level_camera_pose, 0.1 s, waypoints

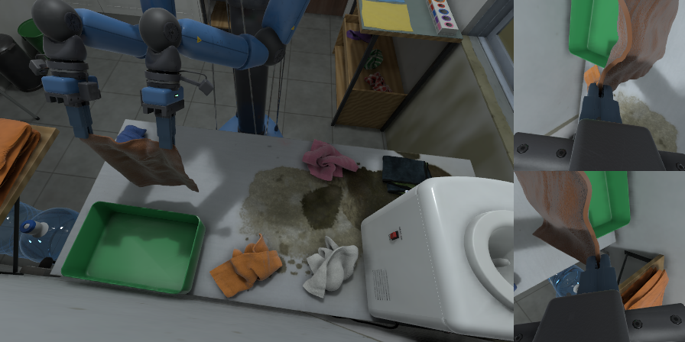R -396 460 335, -8 80 -60, -12 -60 -79, 3. L -197 460 309, -9 80 -60, 12 61 79, 4. Base. Camera 1540, 2 89 46, 100 -2 0
R401615334492580440488440421003 L451615327491580440512561579004 B500500500

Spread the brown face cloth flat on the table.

R397619329492579440488439422006 L450618322490579439512561578006
